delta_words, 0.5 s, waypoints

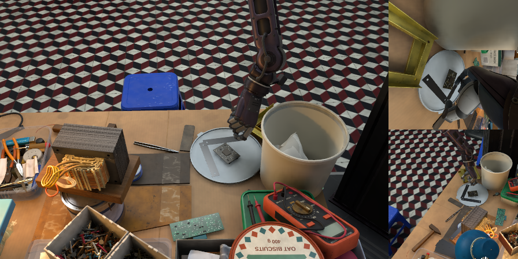R 89 678 681, -54 80 26, 2 33 -94, 24, tips 13 14 92, 13 66 92, 6 36 61, -8 34 52, -18 33 47. Camera 740, -1 71 70, 100 2 0

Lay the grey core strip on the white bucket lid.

R left 32 up 88 near 24 tipnear 5 cw 2 tipleft 2 open 8t499494501i499505501m500501501r500500503l501500501
